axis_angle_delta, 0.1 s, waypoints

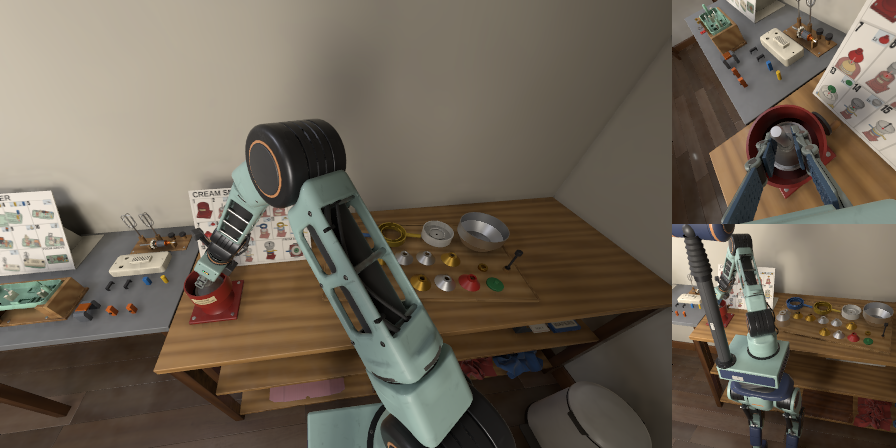R 485 479 136, 22 55 -81, 93 -38 -1, 27. Base. Camera 3 126 761, 74 -8 -67, -11 -99 0

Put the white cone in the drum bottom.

position: 0.0 -0.1 0.0; rotation: -0.92 -0.34 0.18 0.6; gripper: 2.0
base: -0.1 0.0 0.0
